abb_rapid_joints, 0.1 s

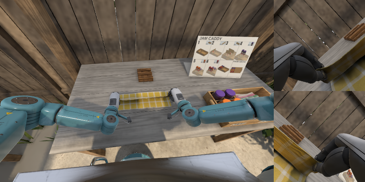R joints 70 55 -121 115 -33 -70 122, 477 -250 864, 55 0 -83, 83 0 55, 0, tips 13 39 124, 21 46 124, 6 51 126. L joints 66 26 -116 109 -20 -90 115, 475 87 864, 55 0 -83, -83 -1 -55, 0, tips 15 -40 125, 21 -48 125, 7 -51 125. Torso joints 346. Base. Camera 129 -6 1394, 60 -5 -80, -8 -100 0
T_ROB_R: MoveAbsJ [69.7,54.9,-120.7,115.3,-33.1,-70.2,122.2], vmax, fine, tool0;
T_ROB_R: g_MoveTo 0.0;
T_ROB_R: Set_thumb [12.7,39.2,124.1];
T_ROB_R: Set_index [21.1,45.9,124.1];
T_ROB_R: Set_middle [5.6,51.2,126.5];
T_ROB_L: MoveAbsJ [66.3,25.9,-115.8,109.2,-19.7,-90.0,115.0], vmax, fine, tool0;
T_ROB_L: g_MoveTo 0.0;
T_ROB_L: Set_thumb [15.0,-39.6,125.4];
T_ROB_L: Set_index [21.3,-47.8,124.9];
T_ROB_L: Set_middle [7.4,-50.8,125.5];
Set_torso [345.9];
Set_base [0.0,0.0,0.0];

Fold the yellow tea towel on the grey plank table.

T_ROB_R: MoveAbsJ [63.4,52.6,-121.7,111.6,-42.3,-75.8,127.3], vmax, fine, tool0;
T_ROB_R: Set_thumb [19.1,72.8,107.2];
T_ROB_R: Set_index [17.8,26.0,113.6];
T_ROB_R: Set_middle [4.9,37.5,119.0];
T_ROB_L: MoveAbsJ [62.4,23.7,-119.7,105.4,-27.3,-93.8,119.1], vmax, fine, tool0;
T_ROB_L: Set_thumb [19.9,-76.7,105.8];
T_ROB_L: Set_index [18.0,-25.0,112.5];
T_ROB_L: Set_middle [5.1,-39.2,119.0];
